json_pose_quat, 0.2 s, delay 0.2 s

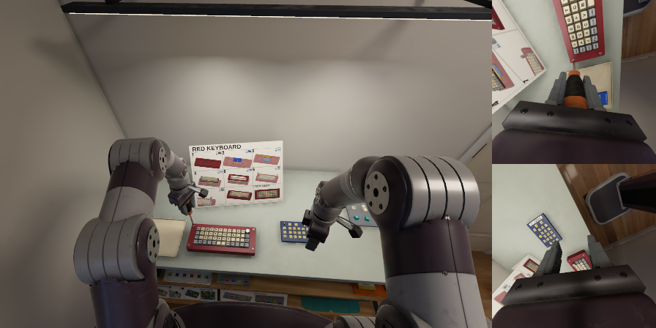R 357 -183 1111, -1 0 -100, -94 33 1, 50. L 491 260 1033, 0 1 -100, -90 43 0, 30. Base. Head 4 45. Camera 23 5 1769, 70 4 -71, 6 -100 0
{"right": {"position": [0.357, -0.183, 1.111], "rotation": [0.002, 0.579, -0.815, -0.003], "gripper": 0.050}, "left": {"position": [0.491, 0.260, 1.033], "rotation": [0.000, -0.534, 0.846, 0.003], "gripper": 0.030}, "base": [0.000, 0.000, 0.000], "head": [0.062, 0.793]}

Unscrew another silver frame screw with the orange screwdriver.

{"right": {"position": [0.357, -0.182, 1.111]}, "left": {"position": [0.492, 0.260, 1.031], "rotation": [0.000, -0.855, 0.518, 0.001], "gripper": 0.000}}
